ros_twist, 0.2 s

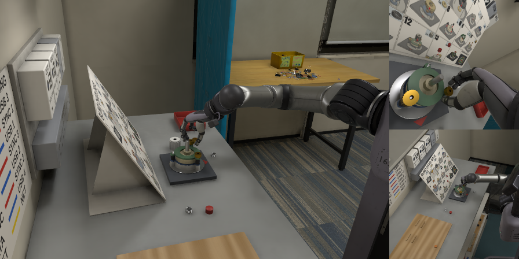R 369 -477 78, 5 -10 -99, 41 -90 12, 26, tips 13 20 105, 20 59 105, 5 59 105, -8 34 55. Base. Camera 872 263 546, -51 -74 -43, -83 56 4

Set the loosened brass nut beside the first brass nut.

twist: {linear: {x: 0.002, y: -0.002, z: -0.010}, angular: {x: -0.03, y: 0.01, z: -0.71}}
gripper: {position: 0.026}
thumb: {thumb_x: 0.000, thumb_y: 0.000, thumb_z: 0.000}
index: {index_x: 0.000, index_y: 0.000, index_z: 0.000}
middle: {middle_x: 0.000, middle_y: 0.000, middle_z: 0.000}
ring: {ring_x: 0.000, ring_y: 0.000, ring_z: 0.000}
cmd_vel: {linear: {x: 0.000, y: 0.000}, angular: {z: 0.00}}
